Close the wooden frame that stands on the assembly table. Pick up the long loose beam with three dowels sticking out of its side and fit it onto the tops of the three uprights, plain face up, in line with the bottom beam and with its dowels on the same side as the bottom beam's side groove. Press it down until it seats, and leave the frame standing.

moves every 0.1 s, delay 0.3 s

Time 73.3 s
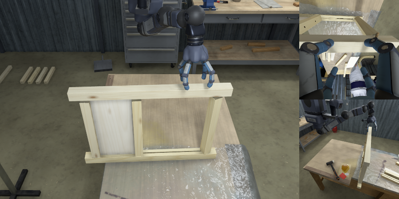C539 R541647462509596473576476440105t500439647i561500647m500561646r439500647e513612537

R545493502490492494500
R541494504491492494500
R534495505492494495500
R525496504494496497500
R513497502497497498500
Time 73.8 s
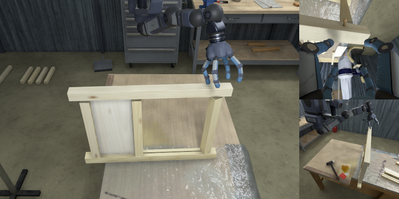C539 R569643460523586455582458460105t500439647i561500647m500561646r439500647e522614540

hold
hold
R500500500
R500500500
hold
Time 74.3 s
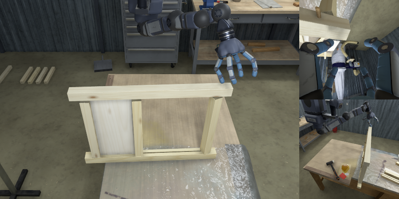C539 R578642461529582451582452469105t500439647i561500647m500561646r439500647e524617539

hold
R500501500
hold
hold
hold
Rt500506502i498501501m500498502r502500501
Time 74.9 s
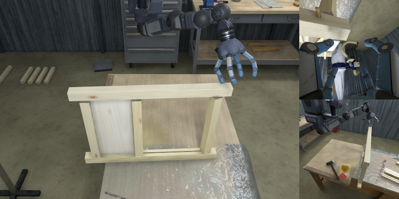C539 R578642461529582451582452469105t500439647i561500647m500561646r439500647e524617539

Rt500527506i488502506m500491505r512501506
Rt500551503i478503508m500478508r522502508
Rt500567491i469503507m499468507r531502507
Rt500563478i473503504m499472504r527502504
Rt500538482i483502501r517501501
Rt500517489i493501500m500492500r507501500
Rt500503498i484499496m500483496r520500495
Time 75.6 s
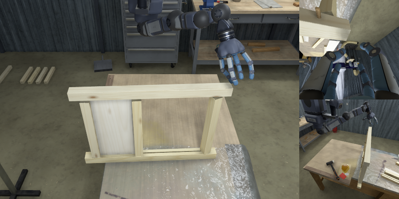C539 R578642461529582451582452469023t500500648i538503656m499539656r461502656e524617539

Rt500497500i442496460m500439458r561497456
Rt500485501i439496400m501436397r560497394
Rt500480498i490498374m502477367r508499374
Rt500480499i501495377m501483369r492506379
Rt500480506i507496383m501488373r490508383
